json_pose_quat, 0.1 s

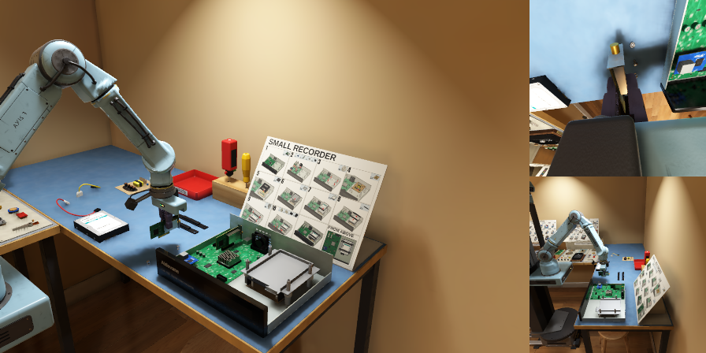R 545 -41 86, 1 0 -100, -1 -100 0, 11. Base. Camera -118 -935 656, 72 58 -37, 63 -78 2
{"arm": {"position": [0.545, -0.041, 0.086], "rotation": [0.001, 1.000, -0.003, 0.007], "gripper": 0.011}, "base": [0.000, 0.000, 0.000]}

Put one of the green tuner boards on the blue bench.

{"arm": {"position": [0.510, -0.007, 0.072], "rotation": [0.001, 1.000, -0.002, 0.005], "gripper": 0.000}}
